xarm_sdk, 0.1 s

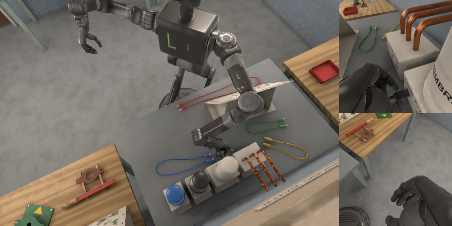R 277 -409 1202, -22 42 -88, 84 -38 -39, 28, tips 15 25 124, 21 69 125, 4 68 125, -12 69 122, -28 71 110. L 431 437 885, 33 37 -87, 81 -59 6, 9, tips 13 -32 122, 16 -68 125, 6 -45 64, -10 -43 56, -22 -41 51. Base. Camera 777 371 2089, -34 -24 -91, -47 88 -6
right.set_servo_cartesian([277.1, -409.3, 1202.5, -156.0, -15.7, 58.7])
right.set_gripper_position(248)
right.move_thumb(14.6, 25.3, 124.4)
right.move_index(20.8, 68.5, 125.2)
right.move_middle(3.7, 68.0, 125.3)
right.move_ring(-12.5, 69.1, 121.7)
right.move_little(-28.0, 70.9, 109.5)
left.set_servo_cartesian([430.5, 437.2, 885.0, 176.3, -29.8, 55.9])
left.set_gripper_position(79)
left.move_thumb(13.2, -32.5, 122.3)
left.move_index(16.1, -67.5, 125.1)
left.move_middle(6.1, -45.2, 63.9)
left.move_ring(-10.4, -42.7, 56.5)
left.move_little(-21.8, -41.5, 51.5)
base.move(0.0, 0.0, 0.0)

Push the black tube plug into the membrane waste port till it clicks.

right.set_servo_cartesian([277.0, -409.3, 1202.5, -156.0, -15.7, 58.7])
right.set_gripper_position(249)
right.move_thumb(14.6, 25.4, 124.4)
right.move_index(20.8, 68.9, 125.2)
right.move_middle(3.7, 68.0, 125.4)
right.move_ring(-12.4, 69.2, 121.6)
right.move_little(-28.0, 71.1, 109.5)
left.set_servo_cartesian([429.7, 436.5, 890.6, 176.3, -29.7, 55.9])
left.set_gripper_position(146)
left.move_thumb(15.2, -24.5, 124.3)
left.move_index(14.7, -68.9, 125.2)
left.move_middle(6.1, -43.6, 70.0)
left.move_ring(-10.4, -40.7, 63.5)
left.move_little(-20.8, -39.5, 57.5)
base.move(0.1, 0.1, 0.0)
